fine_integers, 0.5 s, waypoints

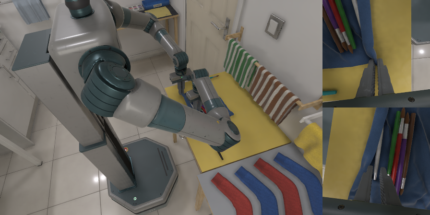R 460 12 788, 0 -1 -100, 99 12 0, 17. L 426 185 785, 0 0 -100, -100 -3 0, 7. Base. Camera 132 -585 1641, 12 63 -77, 95 -30 -9
46018,1174,78769,20770,23492,-52,1661,42611,18508,78463,-22482,21897,-42,684,0,0,0

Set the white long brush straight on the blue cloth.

46082,1245,77570,20769,23492,-54,1661,42616,18504,78463,-22477,21896,-36,647,1,2,2
